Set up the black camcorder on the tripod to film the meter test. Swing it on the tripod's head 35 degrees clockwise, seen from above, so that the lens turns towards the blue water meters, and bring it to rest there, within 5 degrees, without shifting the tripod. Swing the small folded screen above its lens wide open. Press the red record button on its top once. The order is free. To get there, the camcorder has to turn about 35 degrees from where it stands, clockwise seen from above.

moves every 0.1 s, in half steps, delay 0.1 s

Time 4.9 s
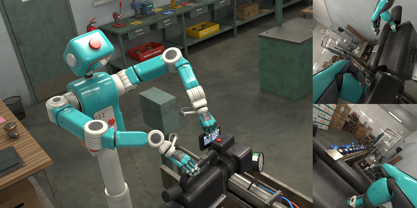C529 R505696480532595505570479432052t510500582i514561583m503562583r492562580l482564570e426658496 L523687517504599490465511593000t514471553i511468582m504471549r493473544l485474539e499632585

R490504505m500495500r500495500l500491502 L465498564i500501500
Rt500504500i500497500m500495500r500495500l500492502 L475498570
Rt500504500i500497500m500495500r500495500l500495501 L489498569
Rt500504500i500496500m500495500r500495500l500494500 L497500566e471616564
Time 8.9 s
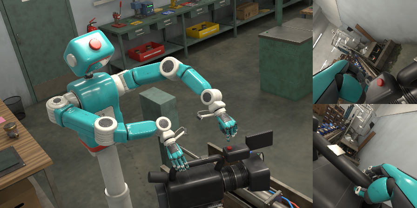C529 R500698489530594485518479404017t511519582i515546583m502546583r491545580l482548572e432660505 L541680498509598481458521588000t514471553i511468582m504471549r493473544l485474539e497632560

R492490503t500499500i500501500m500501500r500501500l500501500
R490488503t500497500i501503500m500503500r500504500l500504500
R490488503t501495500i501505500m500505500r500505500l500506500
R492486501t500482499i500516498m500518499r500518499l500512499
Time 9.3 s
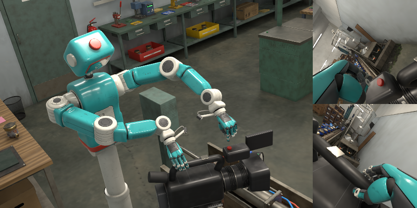C529 R500696490530594485518479404024t510515582i515549584m502549583r491549580l482551572e432659504 L540680498509598481458521588000t514471553i511468582m504471549r493473544l485474539e497632560

R492480499t500476498i499520498m500523498r501519500l500515496
R490460499t499482499i499514499m500516499
R486440501i499507499r500507500l500507497
R473424508r500503500l499504498
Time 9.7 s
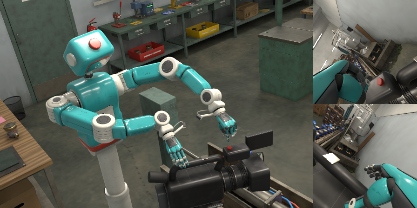C529 R499688490530594485518479404063t510492581i514569582m502570582r492569580l482567568e432655502 L540680498509598481458521588000t514471553i511468582m504471549r493473544l485474539e497633560

R461420513
R453436517e482456471
R453460517e484462479 L492496505
R469480512e489476489
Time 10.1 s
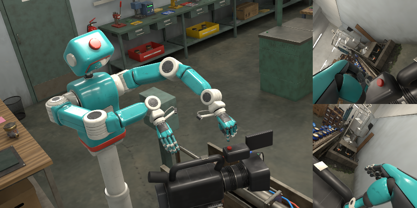C529 R492675492530594485518479404063t510492581i514570582m502570582r492570580l482567569e428648497 L540680498509598481458521588000t514471553i511468582m504471549r493473544l485474539e497632560

Re500496500
hold
hold
hold
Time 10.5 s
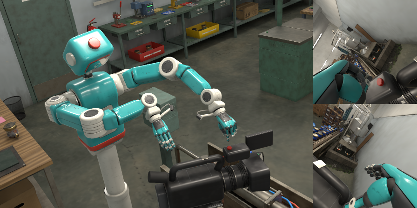C529 R490674493530594485518479404063t510492581i514570582m502570582r492570580l482567569e427645495 L541680498509598481458521588000t514471553i511468582m504471549r493473544l485474539e497633560

hold
hold
hold
hold
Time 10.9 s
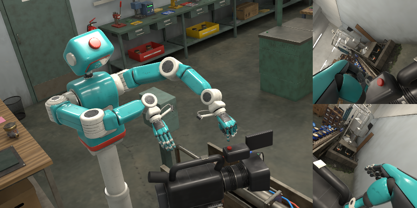C529 R490674493530594485518479404063t510492581i514570582m502570582r492570580l482567569e427645495 L540680498509598481458521588000t514471553i511468582m504471549r493473544l485474539e497632560

hold
R494492502 L494492504
R494458502e504470506 L496460502500498500500
R494430502e501448510 L496430502500496500500e494486498
R492446501 L494446504
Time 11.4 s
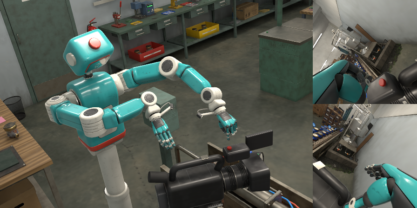C529 R490668493530594485518479404063t510492581i514570582m502570582r492570580l482567569e426639495 L541675497509598481457521588000t514471553i511468582m504471549r493473544l485474539e496630560

R492478501 L492478505
hold
hold
hold
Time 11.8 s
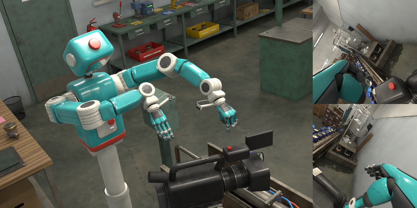C529 R490663493530594485518479404063t510492581i514570582m502570582r492570580l482567569e426637496 L541670498509598481457521588000t514471553i511468582m504471549r493473544l485474539e496629561

hold
R492498501
R488498503 L490498505
hold
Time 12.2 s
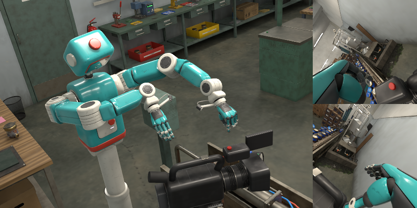C529 R490663493530594485518479404063t510492581i514570582m502570582r492570580l482567569e426637495 L541670498509598481457521588000t514471553i511468582m504471549r493473544l485474539e496629561

hold
L490498503
hold
L492500503
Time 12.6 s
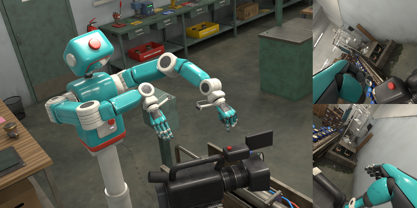C529 R489663493530594485518479404063t510492581i514570582m502570582r492570580l482567569e426637495 L541670498509598481457521588000t514471553i511468582m504471549r493473544l485474539e496629561

R494510502e502500506 L492510503e506530498
R494528502e501508508 L492526503e510556505
R494540502e501522508 L492540503e510570503
R496546502e501530508 L492546503e506568498
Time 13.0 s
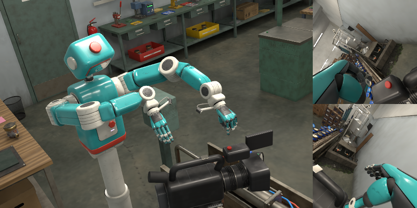C529 R489668493530594485518479404063t510492581i514570582m502570582r492570580l482567569e426637496 L541674498509598481457521588000t514471553i511468582m504471549r493473544l485474539e497634562

R494544502e501532508 L492544503e502560494
R492536499e502526506 L492536503e501548492
R492520499e502512506 L490518501e501530492
Le501514492
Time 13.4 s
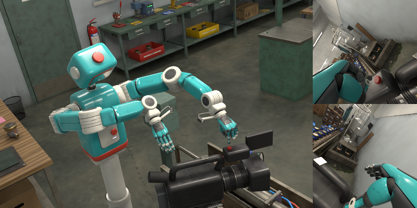C529 R490677493530594485518479404063t510492581i514570582m502570582r492570580l482567569e425643497 L541683498509598481457521588000t514471553i511468582m504471549r493473544l485474539e498645563

hold
hold
R496500502
hold
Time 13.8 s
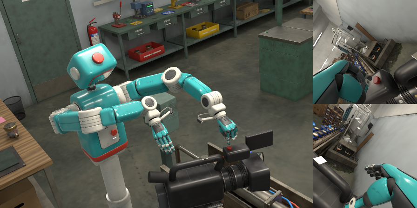C529 R489677493530594485518479404063t510492581i514570582m502570582r492570580l482567569e425643497 L541683498509598481457521588000t514471553i511468582m504471549r493473544l485474539e498646563

L492504503
L494510502500500500500
L494514502
L492516503
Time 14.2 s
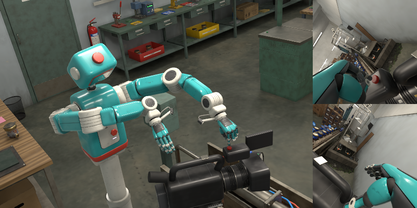C529 R490677493530594485518479404063t510492581i514570582m502570582r492570580l482567569e425643497 L541685498509598481457521588000t514471553i511468582m504471549r493473544l485474539e498647563

L492514503
L492514503
L492512503
L492514503
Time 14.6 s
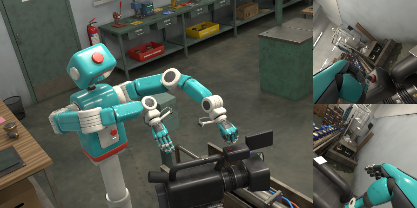C529 R489677493530594485518479404063t510492581i514570582m502570582r492570580l482567569e425643497 L541687498510598481456522587000t514471553i511467583m504471549r493473544l485474539e498646562

L492504501i500501500
L494486500
L497456508
L500426524i500501500
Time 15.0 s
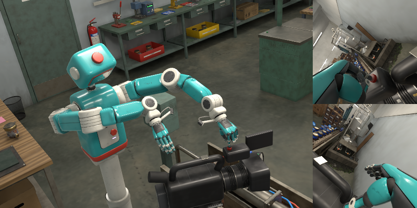C529 R490677493529594485518479404063t510492581i514570582m502570582r492570580l482567569e425643497 L541685498509598481456521588000t514471553i511468582m504471549r493473544l485474539e497646561

L506418549
L515424571
L516442577
L515462569
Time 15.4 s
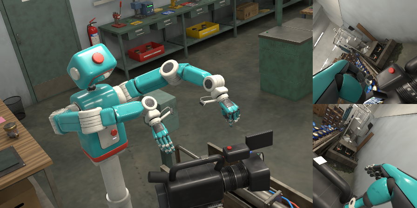C529 R489677493530594485518479404063t510492581i514570582m502570582r492570580l482567569e425643497 L546668511509598481457521588000t514471553i511468582m504471549r493473544l485474539e497639571

L511480545
L501492516
hold
hold
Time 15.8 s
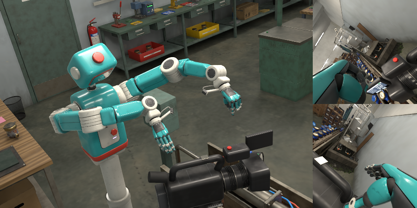C529 R490677493530594485518479404063t510492581i514570582m502570582r492570580l482567569e425643497 L549666516509598481457521588000t514471553i511468582m504471549r493473544l485474539e498640573

L490500503500500500500
hold
hold
L489498507
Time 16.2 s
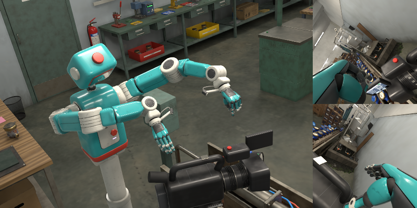C529 R489677493530594485518479404063t510492581i514570582m502570582r492570580l482567569e425643497 L549666516509598481457521588000t514471553i511468582m504471549r493473544l485474539e498640574

L490500505
hold
hold
hold
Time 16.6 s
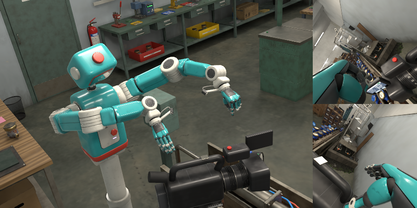C529 R490677493530594485518479404063t510492581i514570582m502570582r492570580l482567569e425643497 L548666517509598481457521588000t514471553i511468582m504471549r493473544l485474539e498639574

hold
hold
hold
hold
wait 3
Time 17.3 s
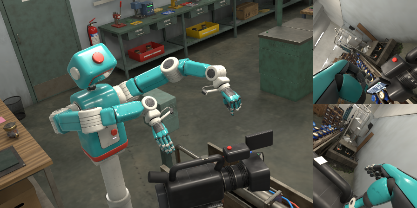C529 R490677493530594485518479404063t510492581i514570582m502570582r492570580l482567569e425643497 L548666517509598481457521588000t514471553i511468582m504471549r493473544l485474539e498639574

hold
hold
hold
hold
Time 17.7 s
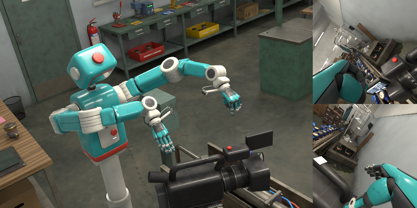C529 R490677493530594485518479404063t510492581i514570582m502570582r492570580l482567569e425643497 L548666517509598481457521588000t514471553i511468582m504471549r493473544l485474539e498639574

hold
hold
hold
hold
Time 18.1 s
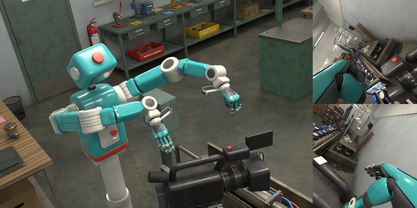C529 R490677493530594485518479404063t510492581i514570582m502570582r492570580l482567569e425643497 L548666517509598481457521588000t514471553i511468582m504471549r493473544l485474539e498639574

done
